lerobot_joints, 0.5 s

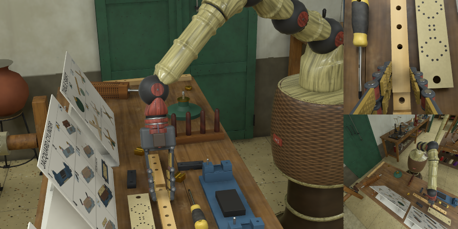R joints -19 63 -14 80 29 43 -80, 757 351 811, 7 37 -93, 98 -18 0, 31. Torso joints 153. Base. Camera 1078 1466 1536, -28 -88 -39, -95 32 -3
{"j1.pos": -19.3, "j2.pos": 63.1, "j3.pos": -14.0, "j4.pos": 79.8, "j5.pos": 28.6, "j6.pos": 43.2, "j7.pos": -80.3, "grip.pos": 24, "t1.pos": 152.6, "forward.pos": 0.0, "left.pos": 0.0, "turn_left.pos": 0.0}

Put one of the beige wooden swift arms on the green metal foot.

{"j1.pos": -19.1, "j2.pos": 60.3, "j3.pos": -14.4, "j4.pos": 80.8, "j5.pos": 27.6, "j6.pos": 45.0, "j7.pos": -78.9, "grip.pos": 12, "t1.pos": 152.6, "forward.pos": 0.1, "left.pos": 0.0, "turn_left.pos": 0.0}
